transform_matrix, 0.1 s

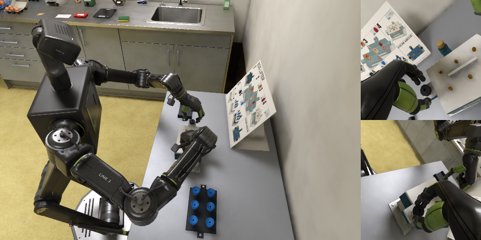R 460 -141 143, 2 2 -100, -24 97 2, 19, tips 14 28 124, 23 61 125, 6 62 125, -10 43 56, -22 42 51. L 517 55 135, 0 1 -100, -96 28 0, 37, tips 15 -21 125, 24 -73 125, 6 -72 125, -10 -40 66, -21 -39 60. Base. Camera 329 -750 938, 11 70 -70, 99 -15 1
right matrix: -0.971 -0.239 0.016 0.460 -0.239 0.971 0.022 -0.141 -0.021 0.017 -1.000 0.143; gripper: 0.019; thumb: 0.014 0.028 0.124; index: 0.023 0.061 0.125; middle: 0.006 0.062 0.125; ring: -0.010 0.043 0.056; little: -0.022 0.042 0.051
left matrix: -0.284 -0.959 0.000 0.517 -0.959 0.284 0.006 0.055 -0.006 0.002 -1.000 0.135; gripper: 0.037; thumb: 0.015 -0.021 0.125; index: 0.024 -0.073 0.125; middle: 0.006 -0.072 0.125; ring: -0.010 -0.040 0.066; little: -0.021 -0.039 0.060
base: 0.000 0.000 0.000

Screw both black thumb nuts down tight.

right matrix: -0.971 -0.240 0.016 0.461 -0.239 0.971 0.022 -0.141 -0.020 0.017 -1.000 0.135; gripper: 0.004; thumb: 0.016 0.045 0.119; index: 0.022 0.052 0.122; middle: 0.005 0.054 0.122
left matrix: -0.285 -0.959 0.001 0.518 -0.959 0.285 0.006 0.055 -0.006 0.001 -1.000 0.125; index: 0.024 -0.073 0.126; middle: 0.006 -0.073 0.126; little: -0.021 -0.038 0.060
